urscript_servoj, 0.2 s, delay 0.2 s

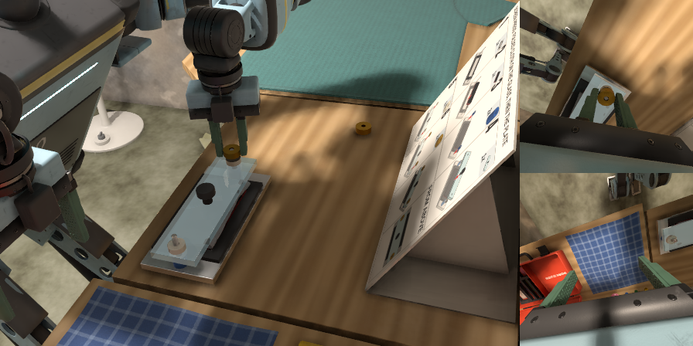R joints 136 63 -73 133 114 -106 74, 359 -261 192, 0 0 -100, 0 100 0, 110. L joints 122 44 -83 136 -87 95 -154, 359 152 74, 0 0 -100, 92 40 0, 29. Torso joints 304. Camera 799 -549 635, -39 70 -60, 90 42 -9
servoj([2.3714, 1.0946, -1.2755, 2.3165, 1.9842, -1.8499, 1.2962]) # right
rq_move(0) # right
servoj([2.1311, 0.7593, -1.4512, 2.3728, -1.5135, 1.6542, -2.6887]) # left
rq_move(187) # left
set_torso([0.304])

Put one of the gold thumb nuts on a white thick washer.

servoj([2.1273, 0.7596, -1.4542, 2.3741, -1.5201, 1.6523, -2.6944]) # left
rq_move(152) # left
